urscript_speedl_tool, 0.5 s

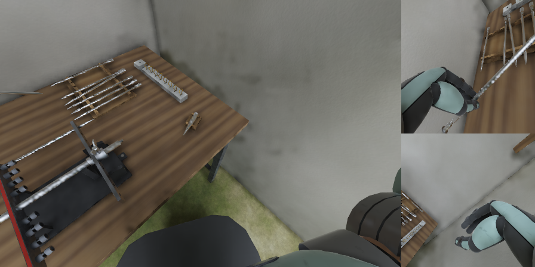R 135 -81 375, -24 94 25, -65 -34 68, 17, tips 12 25 105, 18 54 105, 3 54 105. L -591 339 334, -5 100 0, 4 0 -100, 4, tips 12 -30 105, 18 -47 106, 4 -47 106. Base. Camera 495, 4 84 53, 100 -5 0

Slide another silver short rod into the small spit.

speedl(in_tool([0.001, 0.001, 0.001, 0.00, 0.00, 0.00]), a=5) # right
rq_move(201) # right
set_thumb([0.000, 0.000, 0.000]) # right
set_index([0.000, 0.000, 0.000]) # right
set_middle([0.000, 0.000, 0.000]) # right
speedl(in_tool([-0.001, 0.000, 0.001, 0.00, 0.00, 0.00]), a=5) # left
rq_move(255) # left
set_thumb([0.000, 0.000, 0.000]) # left
set_index([0.000, 0.000, 0.000]) # left
set_middle([0.000, 0.000, 0.000]) # left
set_base([-0.051, -0.004, 0.549])
